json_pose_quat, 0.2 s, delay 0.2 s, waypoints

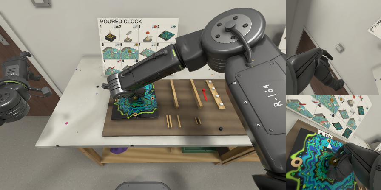R 488 38 43, -1 1 -100, 86 -50 -1, 11, tips 14 23 90, 15 55 91, 5 38 53, -8 36 47, -18 35 43. L 506 407 216, 77 28 -57, -54 -20 -82, 45, tips 13 0 102, 13 -79 103, 5 -37 62, -8 -34 55, -18 -33 51. Base. Head 0 50. Camera 130 3 499, 64 0 -77, 0 -100 0
{"right": {"position": [0.488, 0.038, 0.043], "rotation": [0.004, -0.867, -0.499, 0.001], "gripper": 0.011, "thumb": [0.014, 0.023, 0.090], "index": [0.015, 0.055, 0.091], "middle": [0.005, 0.038, 0.053], "ring": [-0.008, 0.036, 0.047], "little": [-0.018, 0.035, 0.043]}, "left": {"position": [0.506, 0.407, 0.216], "rotation": [0.377, -0.726, 0.509, -0.267], "gripper": 0.045, "thumb": [0.013, 0.000, 0.102], "index": [0.013, -0.079, 0.103], "middle": [0.005, -0.037, 0.062], "ring": [-0.008, -0.034, 0.055], "little": [-0.018, -0.033, 0.051]}, "base": [0.000, 0.000, 0.000], "head": [-0.001, 0.873]}

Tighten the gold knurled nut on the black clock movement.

{"right": {"position": [0.488, 0.039, 0.045], "rotation": [-0.003, -0.971, -0.241, -0.001], "gripper": 0.000, "thumb": [0.015, 0.026, 0.088], "index": [0.016, 0.049, 0.089], "ring": [-0.008, 0.035, 0.048], "little": [-0.018, 0.034, 0.044]}, "left": {"position": [0.506, 0.406, 0.216], "rotation": [0.377, -0.725, 0.510, -0.267], "thumb": [0.013, -0.001, 0.102], "index": [0.014, -0.078, 0.103], "middle": [0.005, -0.036, 0.063], "ring": [-0.008, -0.034, 0.056], "little": [-0.018, -0.033, 0.050]}, "head": [0.000, 0.872]}
